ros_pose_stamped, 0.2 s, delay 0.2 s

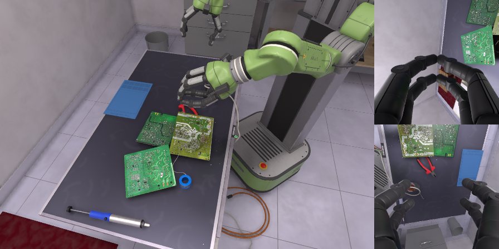R 444 -147 415, 21 -15 -97, 74 -62 26, 80, tips 18 -48 147, 18 48 147, -18 48 147, -18 -48 147. L 634 78 402, 62 -53 -57, -44 37 -82, 0, tips 18 7 146, 18 -6 147, -18 -6 146, -18 6 146. Camera 856 473 818, -32 -56 -77, -86 52 -2
right_pose: {position: {x: 0.4442, y: -0.1474, z: 0.4155}, orientation: {x: 0.898, y: 0.421, z: 0.064, w: 0.113}}
right_gripper: {position: 0.0801}
right_thumb: {thumb_x: 0.0184, thumb_y: -0.0483, thumb_z: 0.1470}
right_index: {index_x: 0.0184, index_y: 0.0479, index_z: 0.1469}
right_middle: {middle_x: -0.0184, middle_y: 0.0479, middle_z: 0.1469}
right_ring: {ring_x: -0.0184, ring_y: -0.0479, ring_z: 0.1469}
left_pose: {position: {x: 0.6340, y: 0.0779, z: 0.4020}, orientation: {x: -0.373, y: 0.805, z: -0.419, w: 0.192}}
left_gripper: {position: 0.0000}
left_thumb: {thumb_x: 0.0184, thumb_y: 0.0068, thumb_z: 0.1463}
left_index: {index_x: 0.0184, index_y: -0.0060, index_z: 0.1465}
left_middle: {middle_x: -0.0184, middle_y: -0.0064, middle_z: 0.1462}
left_ring: {ring_x: -0.0184, ring_y: 0.0063, ring_z: 0.1461}

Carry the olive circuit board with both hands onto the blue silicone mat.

right_pose: {position: {x: 0.4449, y: -0.1474, z: 0.3838}, orientation: {x: 0.898, y: 0.421, z: 0.063, w: 0.113}}
right_thumb: {thumb_x: 0.0184, thumb_y: -0.0479, thumb_z: 0.1473}
right_index: {index_x: 0.0184, index_y: 0.0482, index_z: 0.1469}
right_middle: {middle_x: -0.0184, middle_y: 0.0482, middle_z: 0.1469}
right_ring: {ring_x: -0.0184, ring_y: -0.0482, ring_z: 0.1469}
left_pose: {position: {x: 0.6337, y: 0.0781, z: 0.3703}, orientation: {x: -0.373, y: 0.805, z: -0.419, w: 0.191}}
left_thumb: {thumb_x: 0.0184, thumb_y: 0.0047, thumb_z: 0.1444}
left_index: {index_x: 0.0184, index_y: -0.0019, index_z: 0.1448}
left_middle: {middle_x: -0.0184, middle_y: -0.0023, middle_z: 0.1444}
left_ring: {ring_x: -0.0184, ring_y: 0.0021, ring_z: 0.1443}
